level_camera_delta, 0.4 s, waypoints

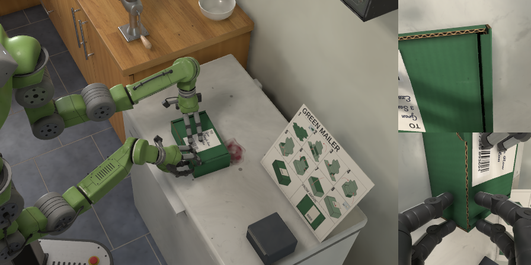R 11 1557 1085, 69 66 29, 61 -75 26, 22, tips 19 -19 147, 18 19 146, -18 21 147, -18 -19 147. L -1 1567 1262, 5 99 -14, -26 15 95, 126, tips 18 94 133, 18 -93 135, -18 -92 135, -18 94 134. Base. Camera 1623, 2 79 62, 100 -2 0

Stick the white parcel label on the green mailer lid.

R500504500500498501499t500500500i500500500m500495500r500500500 L555495505500499501500t500499500i500500500m500498499r500500500 B500500500
